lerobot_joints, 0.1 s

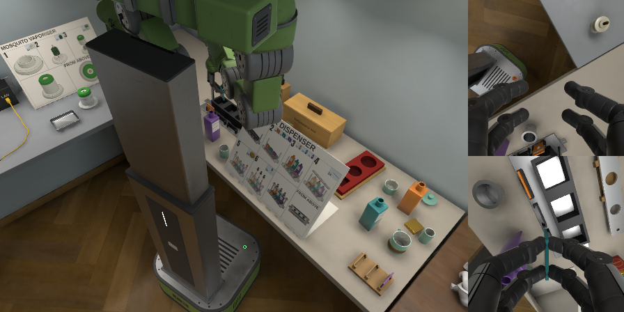R joints -52 1 68 33 123 139 -146, 363 149 190, -4 -14 -99, 81 -58 5, 0, tips 19 -5 146, 18 8 147, -18 7 146, -18 -6 145. L joints 72 -47 87 77 111 158 -99, 175 484 243, 0 0 -100, 75 67 0, 39, tips 18 28 147, 18 -28 147, -18 -28 147, -18 27 147. Torso joints 827. Base. Camera -528 -538 1039, 54 38 -75, 57 -82 -1
{"right_j1.pos": -52.5, "right_j2.pos": 0.5, "right_j3.pos": 67.5, "right_j4.pos": 33.1, "right_j5.pos": 123.4, "right_j6.pos": 139.1, "right_j7.pos": -145.7, "right_grip.pos": 0, "right_thumb_x.pos": 18.7, "right_thumb_y.pos": -5.2, "right_thumb_z.pos": 146.0, "right_index_x.pos": 18.4, "right_index_y.pos": 7.7, "right_index_z.pos": 146.7, "right_middle_x.pos": -18.4, "right_middle_y.pos": 7.1, "right_middle_z.pos": 145.9, "right_ring_x.pos": -18.4, "right_ring_y.pos": -6.0, "right_ring_z.pos": 145.4, "left_j1.pos": 71.6, "left_j2.pos": -47.4, "left_j3.pos": 86.6, "left_j4.pos": 77.2, "left_j5.pos": 111.2, "left_j6.pos": 157.8, "left_j7.pos": -98.6, "left_grip.pos": 31, "left_thumb_x.pos": 18.4, "left_thumb_y.pos": 27.6, "left_thumb_z.pos": 146.8, "left_index_x.pos": 18.4, "left_index_y.pos": -27.9, "left_index_z.pos": 146.7, "left_middle_x.pos": -18.4, "left_middle_y.pos": -27.8, "left_middle_z.pos": 146.7, "left_ring_x.pos": -18.4, "left_ring_y.pos": 27.4, "left_ring_z.pos": 147.0, "t1.pos": 827.0, "forward.pos": 0.0, "left.pos": 0.0, "turn_left.pos": 0.0}

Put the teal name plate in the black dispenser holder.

{"right_j1.pos": -52.9, "right_j2.pos": 2.1, "right_j3.pos": 58.8, "right_j4.pos": 34.5, "right_j5.pos": 131.3, "right_j6.pos": 128.3, "right_j7.pos": -150.2, "right_grip.pos": 0, "right_thumb_x.pos": 18.7, "right_thumb_y.pos": 23.8, "right_thumb_z.pos": 126.2, "right_index_x.pos": 18.4, "right_index_y.pos": -34.9, "right_index_z.pos": 113.3, "right_middle_x.pos": -18.4, "right_middle_y.pos": -33.5, "right_middle_z.pos": 115.4, "right_ring_x.pos": -18.4, "right_ring_y.pos": 32.1, "right_ring_z.pos": 117.3, "left_j1.pos": 71.6, "left_j2.pos": -47.6, "left_j3.pos": 86.7, "left_j4.pos": 77.3, "left_j5.pos": 111.2, "left_j6.pos": 157.9, "left_j7.pos": -98.6, "left_grip.pos": 32, "left_thumb_x.pos": 18.4, "left_thumb_y.pos": 27.7, "left_thumb_z.pos": 146.8, "left_index_x.pos": 18.4, "left_index_y.pos": -28.5, "left_index_z.pos": 147.0, "left_middle_x.pos": -18.4, "left_middle_y.pos": -28.5, "left_middle_z.pos": 147.0, "left_ring_x.pos": -18.4, "left_ring_y.pos": 27.0, "left_ring_z.pos": 146.7, "t1.pos": 827.0, "forward.pos": 0.0, "left.pos": 0.0, "turn_left.pos": 0.0}
